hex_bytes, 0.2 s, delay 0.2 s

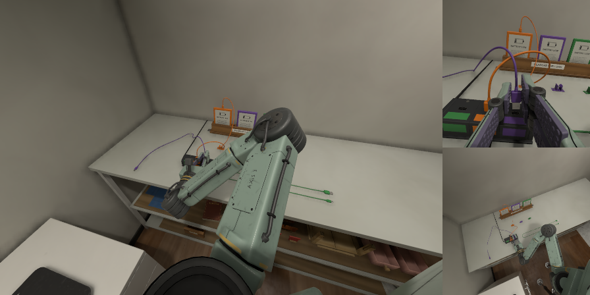R -76 460 468, 25 10 96, 96 -9 -24, 15. Base. Head -20 41. Camera 542, 0 66 75, 100 0 0

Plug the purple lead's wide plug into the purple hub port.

7CD7FF8017F27FF801FFF800800800800800
